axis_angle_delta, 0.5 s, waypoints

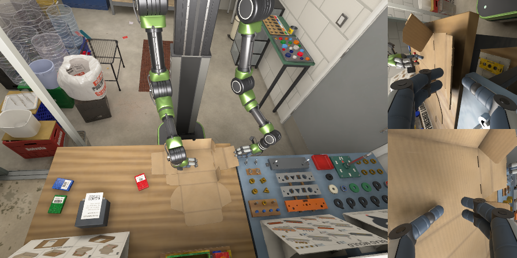R 509 -31 832, -11 67 -74, 8 74 66, 28, tips 0 -23 145, 12 23 147, -12 23 147. L 465 265 833, 3 -83 -56, 4 56 -83, 31, tips 0 25 146, 12 -23 147, -12 -24 147. Base. Camera 927 -196 1853, -54 17 -82, 12 98 12

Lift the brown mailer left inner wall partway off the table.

right position: -0.2 -0.1 -1.0; rotation: 0.43 0.90 0.00 0.2; gripper: 6.1; thumb: 0.0 -3.2 0.2; index: 0.0 0.0 0.0; middle: 0.0 0.0 0.0
left position: 0.1 -4.1 2.3; rotation: 0.98 0.18 0.01 2.0; thumb: 0.0 0.0 0.0; index: 0.0 0.0 0.0; middle: 0.0 0.0 0.0
